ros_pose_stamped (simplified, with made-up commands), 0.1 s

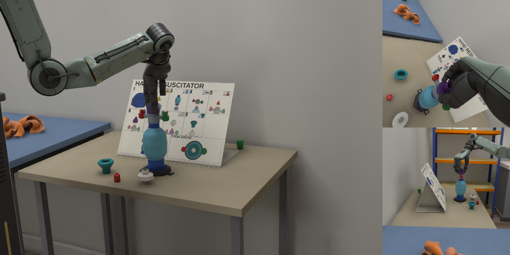R 486 -200 993, -1 0 -100, 82 57 0, 35, tips 19 29 148, 31 83 150, 7 83 149, -14 49 71. Base. Camera -890 -992 1328, 87 42 -25, 42 -91 -4
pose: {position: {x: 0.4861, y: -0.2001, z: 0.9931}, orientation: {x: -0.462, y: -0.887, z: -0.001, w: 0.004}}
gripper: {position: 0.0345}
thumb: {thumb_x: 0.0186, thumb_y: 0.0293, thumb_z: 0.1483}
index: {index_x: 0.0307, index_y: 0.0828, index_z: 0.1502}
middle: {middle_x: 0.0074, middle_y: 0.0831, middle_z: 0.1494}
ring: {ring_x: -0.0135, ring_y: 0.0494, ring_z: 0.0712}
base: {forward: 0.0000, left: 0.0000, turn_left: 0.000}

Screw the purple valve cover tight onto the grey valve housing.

pose: {position: {x: 0.4855, y: -0.1997, z: 0.9920}, orientation: {x: -0.616, y: -0.788, z: -0.001, w: 0.000}}
gripper: {position: 0.0200}
thumb: {thumb_x: 0.0218, thumb_y: 0.0537, thumb_z: 0.1423}
index: {index_x: 0.0290, index_y: 0.0694, index_z: 0.1470}
middle: {middle_x: 0.0072, middle_y: 0.0715, middle_z: 0.1456}
ring: {ring_x: -0.0135, ring_y: 0.0504, ring_z: 0.0682}
